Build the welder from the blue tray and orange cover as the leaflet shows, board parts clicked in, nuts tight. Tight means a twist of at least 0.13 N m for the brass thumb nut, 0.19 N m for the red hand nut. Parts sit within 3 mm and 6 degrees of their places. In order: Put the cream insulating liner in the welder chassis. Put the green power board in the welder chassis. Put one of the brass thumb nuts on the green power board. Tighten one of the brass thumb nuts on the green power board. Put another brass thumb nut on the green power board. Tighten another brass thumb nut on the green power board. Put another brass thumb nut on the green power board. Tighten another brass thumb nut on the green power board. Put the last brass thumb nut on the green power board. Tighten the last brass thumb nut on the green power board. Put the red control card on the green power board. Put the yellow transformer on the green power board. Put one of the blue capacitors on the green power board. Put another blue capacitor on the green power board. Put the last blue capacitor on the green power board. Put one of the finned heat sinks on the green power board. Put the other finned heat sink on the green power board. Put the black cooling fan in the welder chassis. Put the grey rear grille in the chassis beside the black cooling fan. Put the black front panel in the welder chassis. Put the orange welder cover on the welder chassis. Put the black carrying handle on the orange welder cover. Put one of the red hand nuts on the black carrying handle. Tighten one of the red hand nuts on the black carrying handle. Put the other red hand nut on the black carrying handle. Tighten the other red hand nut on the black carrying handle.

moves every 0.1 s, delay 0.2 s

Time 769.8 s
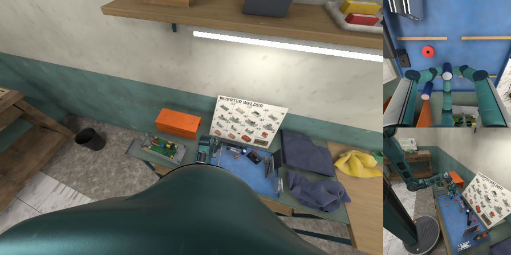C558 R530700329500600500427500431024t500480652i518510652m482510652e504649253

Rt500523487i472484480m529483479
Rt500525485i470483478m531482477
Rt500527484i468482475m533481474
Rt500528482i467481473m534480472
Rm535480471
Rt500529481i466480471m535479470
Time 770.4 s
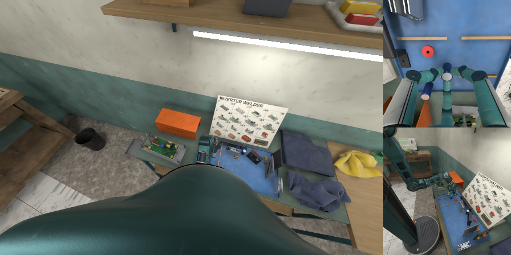C558 R530700329500600500427500431018t500483651i515508651m485509651e504649252

hold
Rm536479469
hold
R500497500
R500485500i465480470
R500470500
R498458500
R494453500
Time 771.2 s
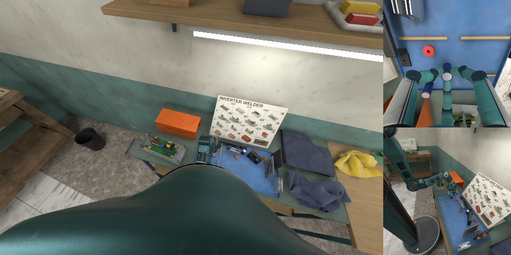C558 R530698329500600500427500431018t500483651i514508651m485509651e504649253

R482457499500499500500
R469464499
R459473499499498501500
R453481499499498501500
R450485498499498500500
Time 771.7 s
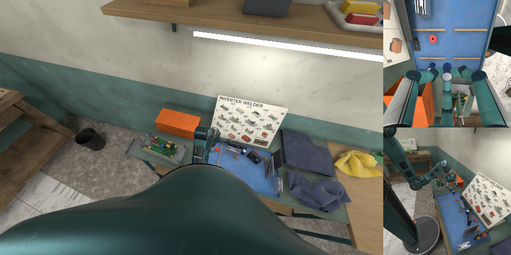C558 R522675329500600501428501431018t500483651i514508651m485509651e503648258

R450485498
R451485498500498501500
R451486499
R451486498503498502500
R450487498507498503500
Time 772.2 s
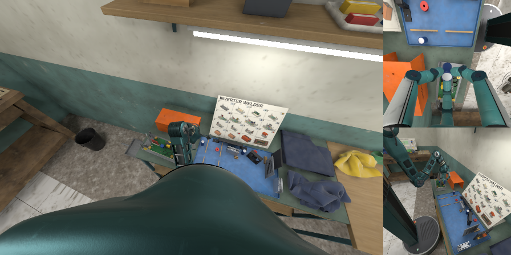C558 R498666327501600500430501428018t500483651i514508651m485509651e497647263

R450491497508498504500
R453499497505498504500
R464518499499499501500
R475536501493499498500
R487546501492500497500
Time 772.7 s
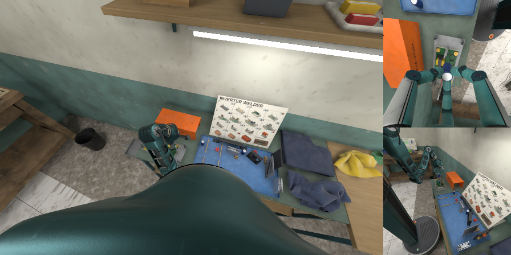C558 R471660326496599510433505426018t500483651i514508651m485509651e488646264

R496548501494500498500
R501543500
R502537499499500500500
R501528499
R500519500
